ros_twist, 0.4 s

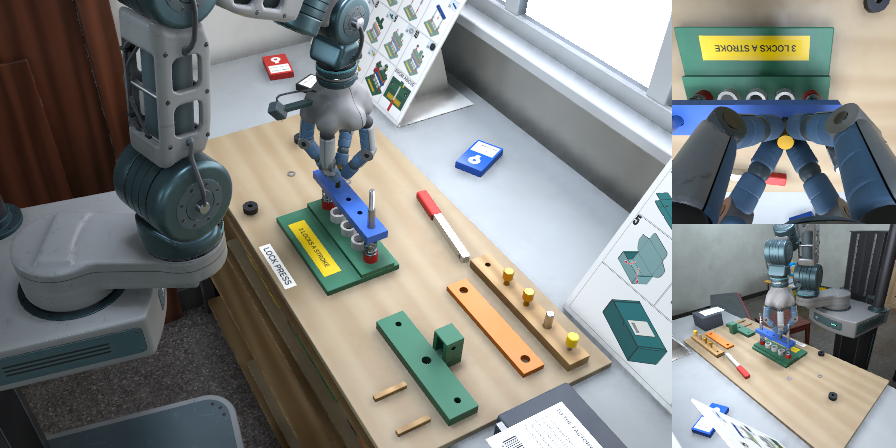R 478 93 141, -1 0 -100, 57 82 0, 11, tips 0 -14 158, 15 0 157, 0 16 157, -15 0 157. Base. Camera 217 -793 826, 21 72 -66, 96 -29 -2

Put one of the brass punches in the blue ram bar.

twist: {linear: {x: 0.001, y: 0.000, z: -0.011}, angular: {x: 0.00, y: 0.00, z: 0.00}}
gripper: {position: 0.000}
thumb: {thumb_x: 0.000, thumb_y: 0.000, thumb_z: 0.000}
index: {index_x: 0.000, index_y: 0.000, index_z: 0.000}
middle: {middle_x: 0.000, middle_y: 0.000, middle_z: 0.000}
ring: {ring_x: 0.000, ring_y: 0.000, ring_z: 0.000}
cmd_vel: {linear: {x: 0.000, y: 0.000}, angular: {z: 0.000}}
